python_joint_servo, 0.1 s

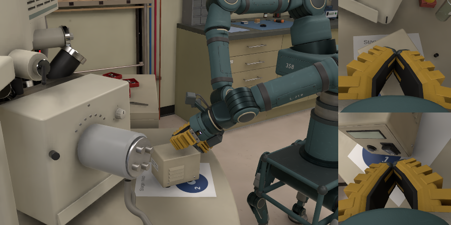R joints 11 79 13 90 -11 -38 -17, 678 -27 58, 77 34 -54, 22 -93 -29, 0. L joints 22 89 49 56 -46 19 -42, 789 16 131, 53 -60 -60, -73 -68 3, 0. Torso joints 90. Camera 1278 689 557, -52 -76 -39, -83 56 2
right.servo_j([0.201, 1.379, 0.219, 1.579, -0.196, -0.658, -0.290])
right.gripper.move(0.000)
left.servo_j([0.392, 1.559, 0.847, 0.979, -0.803, 0.325, -0.730])
left.gripper.move(0.000)
torso.move(0.090)

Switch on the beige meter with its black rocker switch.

right.servo_j([0.158, 1.415, 0.218, 1.539, -0.153, -0.661, -0.301])
right.gripper.move(0.001)
left.servo_j([0.364, 1.571, 0.842, 0.973, -0.861, 0.329, -0.697])
